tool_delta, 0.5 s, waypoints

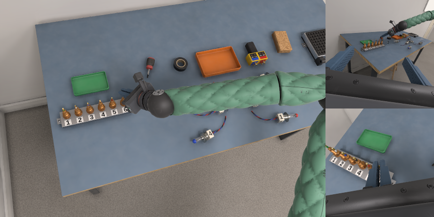R -37 887 435, -60 65 47, 62 0 79, 4. L -355 753 -84, 45 7 89, 89 6 -45, 110. Camera 998, 11 91 39, 99 -12 0

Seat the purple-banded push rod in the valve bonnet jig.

R476500520500500500496 L500500500
